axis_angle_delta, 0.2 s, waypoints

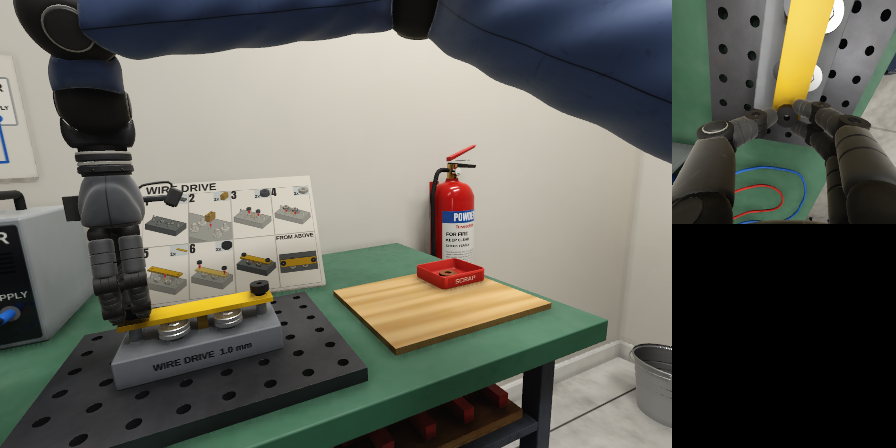R 758 -493 95, 0 0 -100, -61 79 0, 17, tips 0 -19 175, 15 20 177, -15 19 177. Base. Camera 408 -115 266, 14 -97 -18, -99 -13 -6

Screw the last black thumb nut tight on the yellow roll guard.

position: -0.2 -0.2 0.2; rotation: 0.00 0.00 -1.00 24.2; gripper: 0.3; thumb: 0.0 2.8 -1.4; index: 0.0 -2.4 -1.0; middle: 0.0 -2.3 -1.0
base: 0.0 0.0 0.0
